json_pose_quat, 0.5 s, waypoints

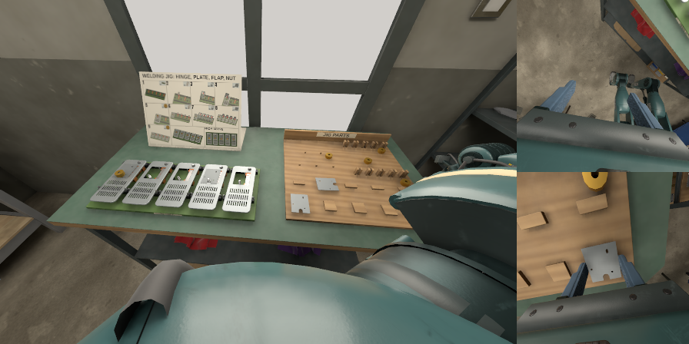R 149 -598 28, 0 -1 -100, -50 -87 0, 55. L 309 331 209, 0 0 -100, -5 -100 0, 94. Base. Head -25 46. Camera 102 -34 482, 63 -30 -72, -43 -90 0
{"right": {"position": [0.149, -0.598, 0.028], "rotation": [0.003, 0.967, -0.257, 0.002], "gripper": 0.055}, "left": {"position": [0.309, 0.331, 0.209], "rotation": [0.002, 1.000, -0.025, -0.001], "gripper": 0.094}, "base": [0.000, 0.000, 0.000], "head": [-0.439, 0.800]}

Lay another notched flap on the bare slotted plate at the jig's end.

{"right": {"position": [0.191, -0.546, 0.069], "gripper": 0.049}}
